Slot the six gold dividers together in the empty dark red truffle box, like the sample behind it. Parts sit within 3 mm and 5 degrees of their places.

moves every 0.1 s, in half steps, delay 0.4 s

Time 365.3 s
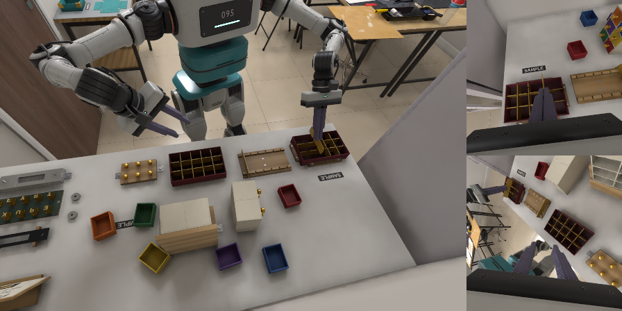C557 R469630364546582534435557451044e385597389 L590662383511584447402500479001e610616488

hold
hold
L500502500
L498506499
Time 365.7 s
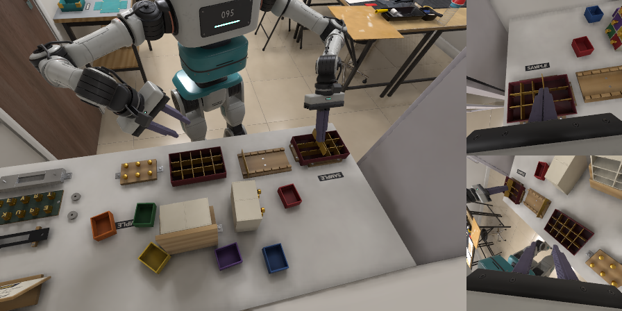C557 R469630364546582534435557451044e385597389 L592665384511584447402500479001e611617490

L498510499
L500512500
L500512500
L500512500
L500512500
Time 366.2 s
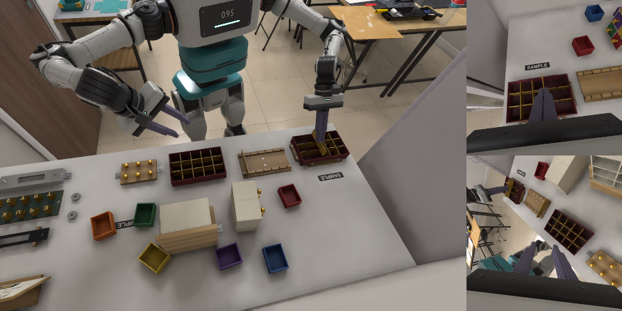C557 R469630364546582534435557451044e385597389 L592666384511584447402500479001e610617490

L500514500
L500518500
L498512499
L500510500
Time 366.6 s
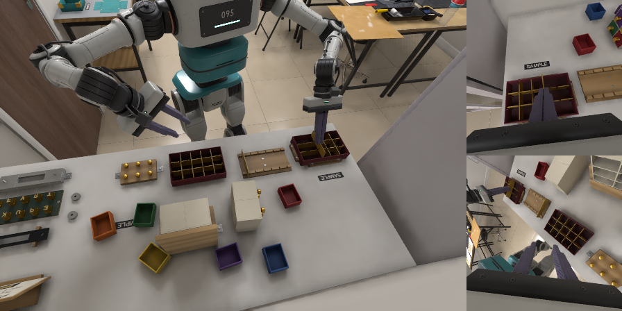C557 R469630364546582534435557451044e385597388 L592668384511584447402500479001e610618490

L500510500
L500512500
L500512500
L500510500
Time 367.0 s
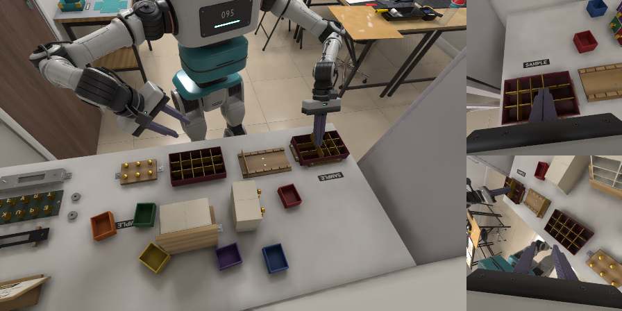C557 R469630364546582534435557451044e385597389 L592672384511584447402500479001e610620490

L500510500
L500512500
L500512500
L500508500
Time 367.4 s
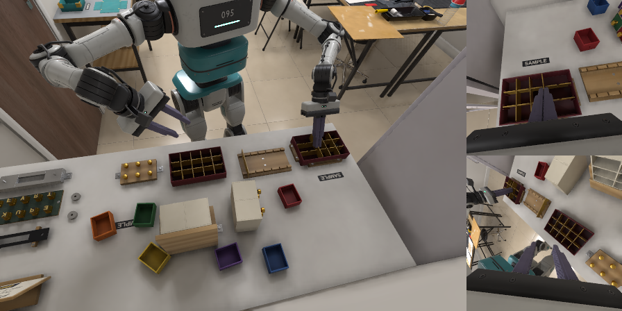C557 R469630364546582534435557451044e385597389 L592674384511584447402500479001e610620491

hold
L500506500
hold
hold
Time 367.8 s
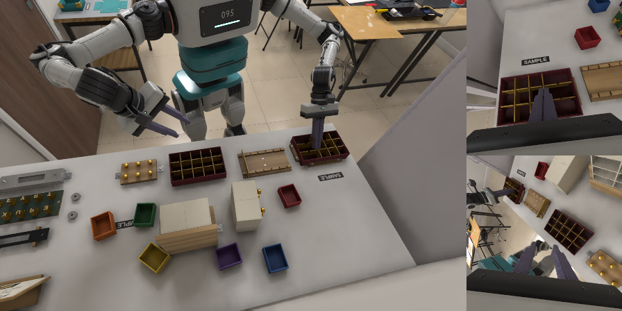C557 R469630364546582534435557451044e385597389 L592676384511584447402500479001e609621491

L500500500
hold
hold
hold
L500500500500500500521
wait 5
L500494500
L500480500
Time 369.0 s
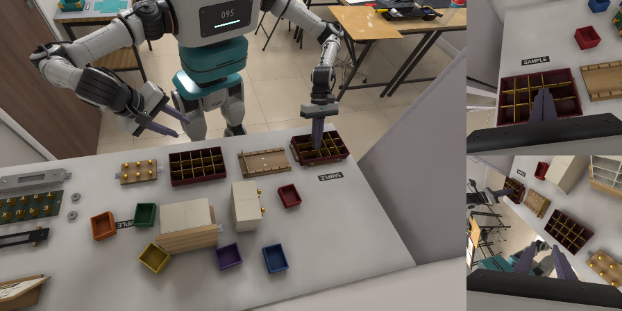C557 R469630364546582534435557451044e385597389 L592676384511584447402500479001e609621491

L492464497
L474448491
L452442485
L429450479
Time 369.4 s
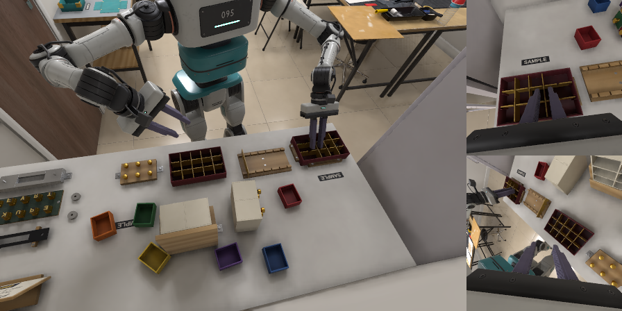C557 R469630364546582534435557451044e385597389 L592676384511584447402500479021e609621491

L413466474
L407478472
L405484471
L405492471
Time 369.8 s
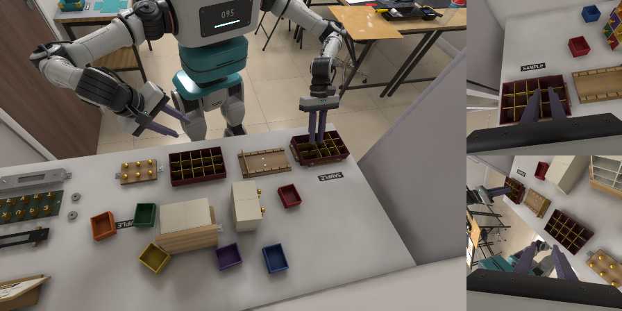C557 R469630364546582534435557451044e385597389 L587665382511584447402500479021e609618486

L405496471
L402498472
L402502472
L405506471
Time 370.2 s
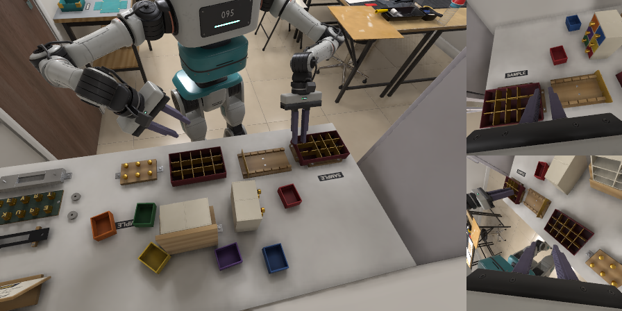C557 R469630364546582534435557451044e385597388 L566659376511584447402500479021e602618471

L407510472
L410514475
L422518479
L447522484
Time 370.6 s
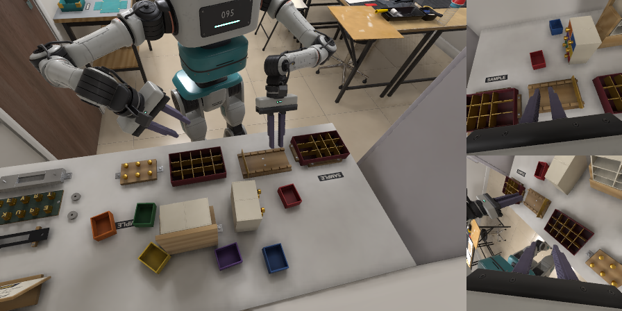C557 R469630364546582534435557451044e385597388 L545659370511584447402500479021e590618456

L471524492
L490516497
L498508499
L502504501
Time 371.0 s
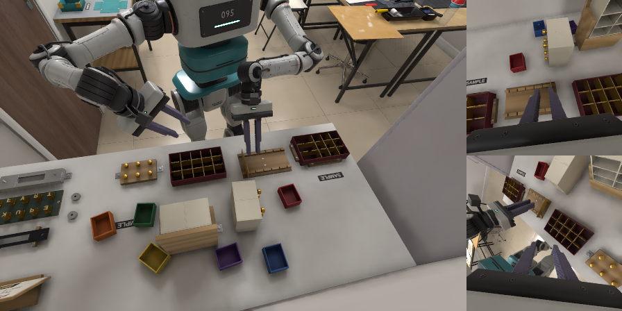C557 R469630364546582534435557451044e385597388 L525662364512584447402500479021e576619446

L502502501
hold
hold
L500512503
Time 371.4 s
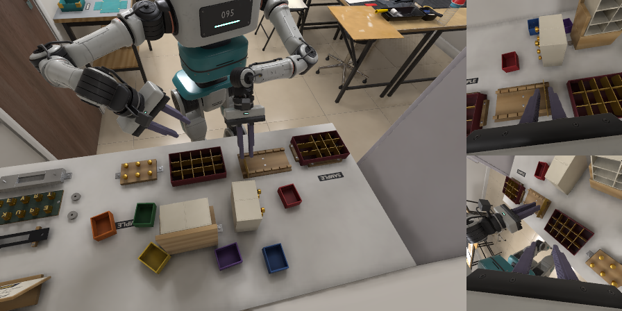C557 R469630364546582534435557451044e385597388 L522666363511584447402500479021e572621445

L499524504
L500530503
L500532500
L499530502
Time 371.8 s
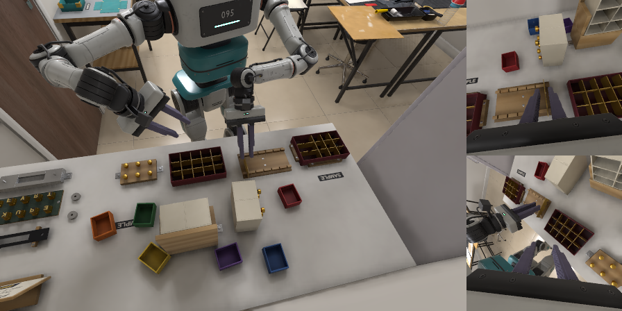C557 R469630364546582534435557451044e385597389 L522666363511584447402500479021e573621445

L499526502
hold
L500504500
hold
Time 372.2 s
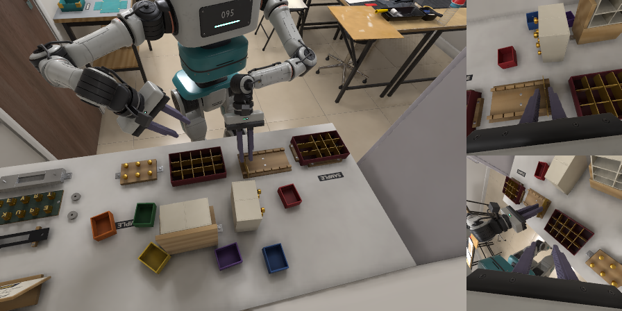C557 R469630364546582534435557451044e385597389 L522673364511584447402500479021e573624446

hold
L500500500500500500478
hold
hold
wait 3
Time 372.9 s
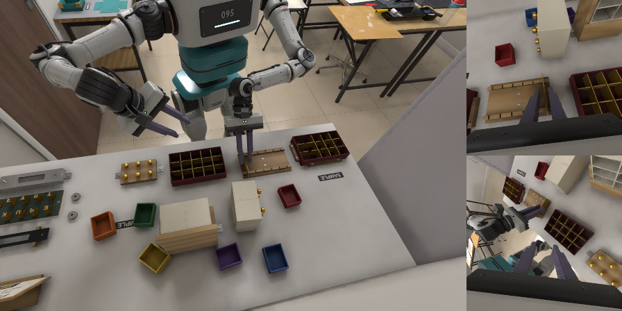C557 R469630364546582534435557451044e385597389 L522675364511584447402500479021e572625447

L500490500
L500472500
L510454503
L525442506
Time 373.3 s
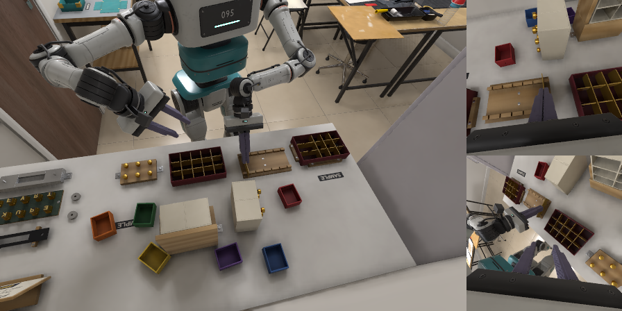C557 R469630364546582534435557451044e385597389 L522675364511584447402500479001e572625447

L548446515
L575456522e558488532
L592472526
L598484528
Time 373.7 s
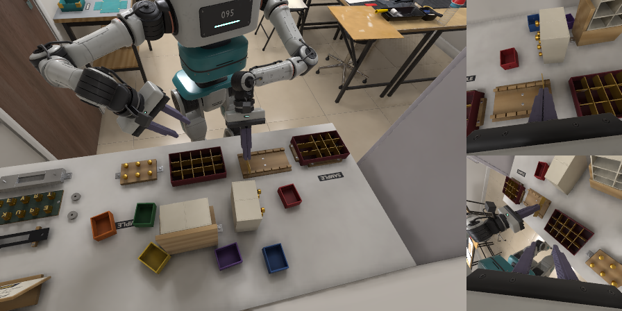C557 R469630364546582534435557451044e385597389 L523668364511584447402500479001e574623446

L599490529
L599494529
L599500529
L601506531
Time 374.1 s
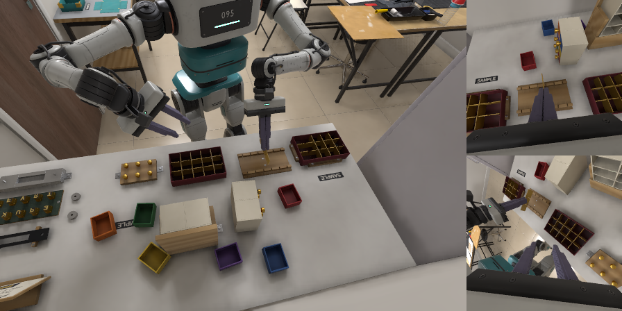C557 R469630364546582534435557451044e385597388 L540660369511584447402500479001e586619453

L599512529
L595516526
L575522522
L548526515
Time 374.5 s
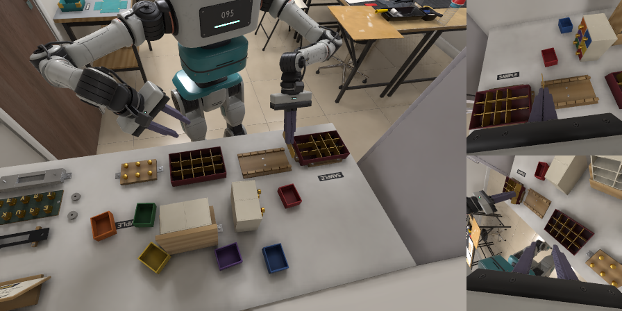C557 R469630364546582534435557451044e385597388 L563659376511584447402500479001e600618467

L524522507
L510514503
L503508500
L500504500
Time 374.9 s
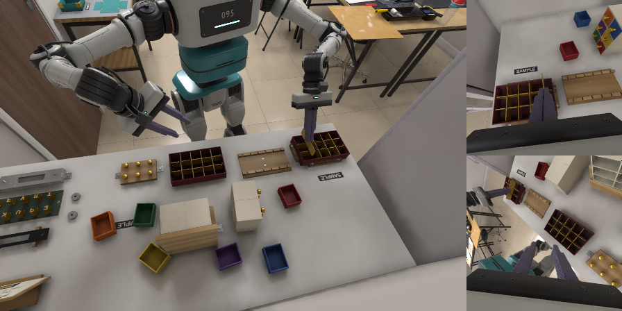C557 R469630364546582534435557451044e385597389 L581663381511584447402500479001e608617482

hold
hold
hold
L498502499
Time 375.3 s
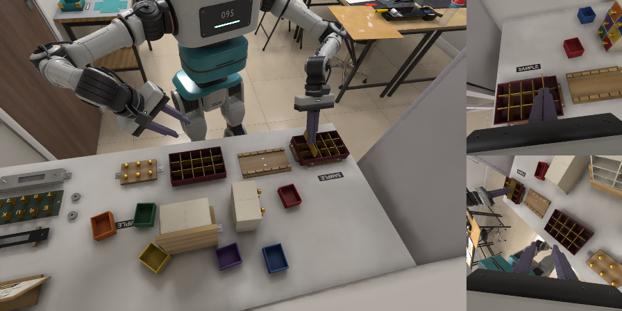C557 R469630364546582534435557451044e385597388 L583666382511584447402500479001e609618485

L497506500
L497510500
L499510502
L500510500
L500510500
L500510500
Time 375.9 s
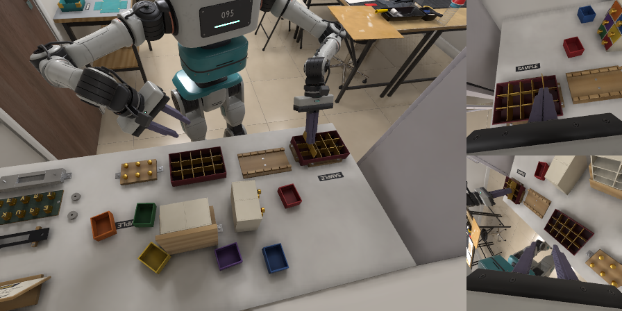C557 R469630364546582534435557451044e385597388 L583667382511584447402500479001e609619485

L500510500
L500510500
L500510500
L500510500
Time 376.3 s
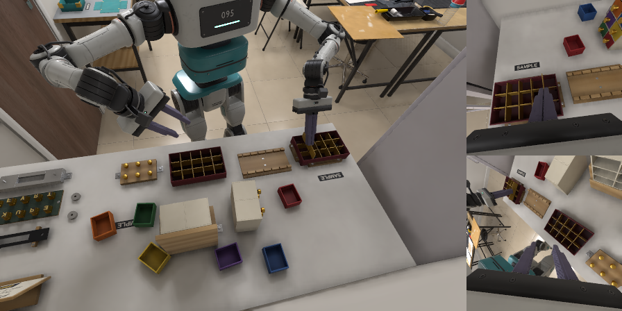C557 R469630364546582534435557451044e385597388 L583669382511584447402500479001e608620485

L500510500
L500510500
L500510500
L500510500
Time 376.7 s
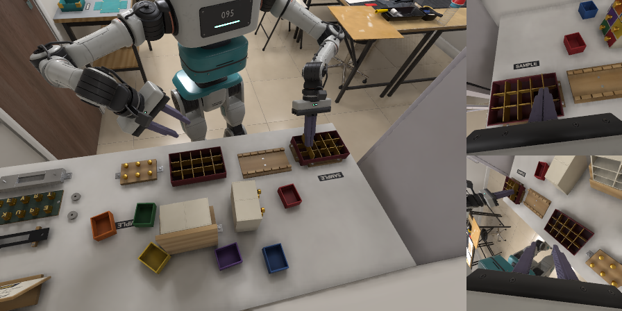C557 R469630364546582534435557451044e385597388 L583671382511584447402500479001e608620485

L498510499
L498510499
L500510500
L500510500
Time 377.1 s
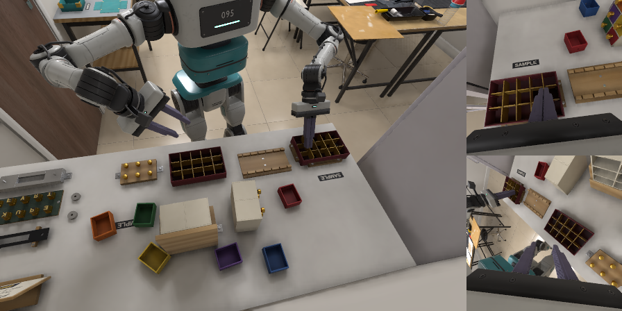C557 R469630364546582534435557451044e385597388 L583673382511584447402500479001e608621486

L500510500
L500508500
hold
hold
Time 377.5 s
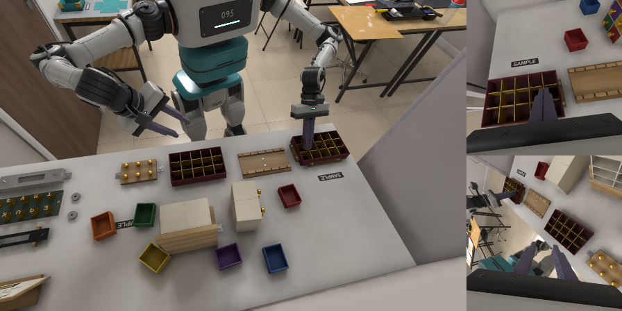C557 R469630364546582534435557451044e385597388 L583676382511584447402500479001e607622486

L500500500
hold
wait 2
L501500498500500500523
hold
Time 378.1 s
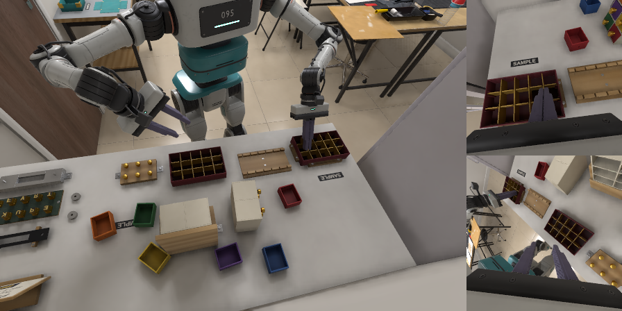C557 R469630364546582534435557451044e385597388 L583676382511584447402500479001e607623486

hold
hold
L500500500
hold
L500494500
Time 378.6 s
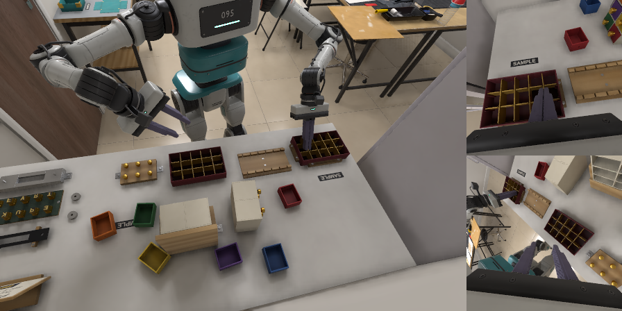C557 R469630364546582534435557451044e385597388 L583676382511584447402500479001e607623485

L500480503
L500456507
L497430515
L493416530
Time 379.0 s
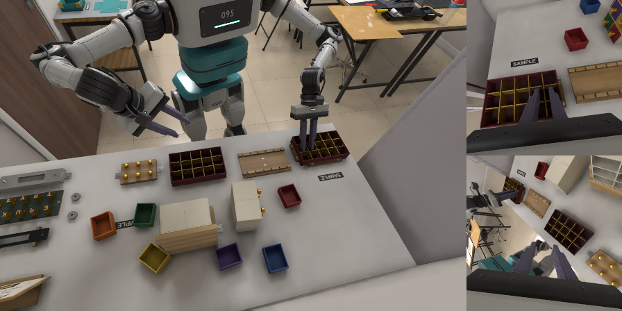C557 R469630364546582534435557451044e385597388 L583676382511584447402500479023e607623485

L488420551
L486432557
L490450545
L494468525503500500500
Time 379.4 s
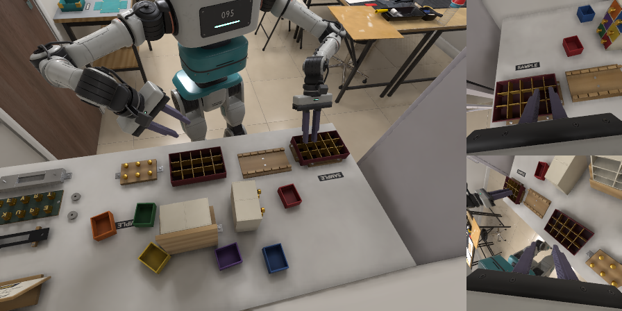C557 R469630364546582534435557451044e385597388 L582664384511584447402500479023e609619486

L497486510
hold
hold
hold
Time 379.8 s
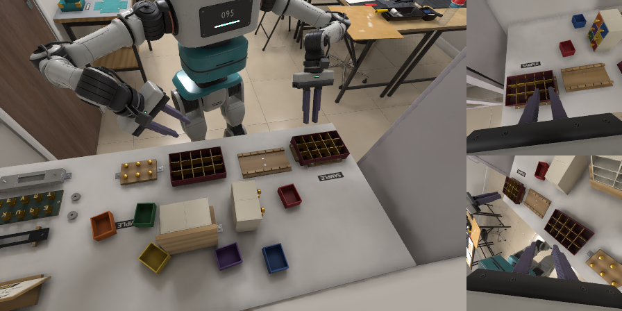C557 R469630364546582534435557451044e385597388 L580650395512584447402500479023e612612491

hold
hold
hold
hold
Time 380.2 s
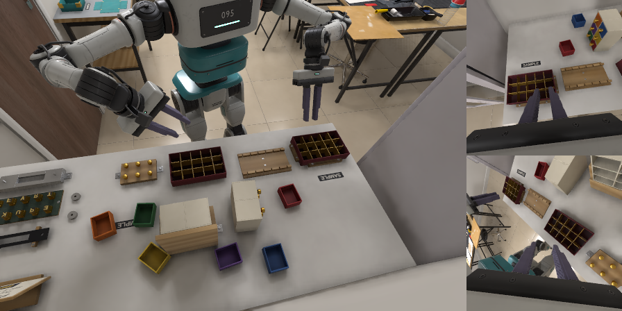C557 R469630364546582534435557451044e385597388 L580649396512584447402500479023e613611491

hold
hold
hold
hold
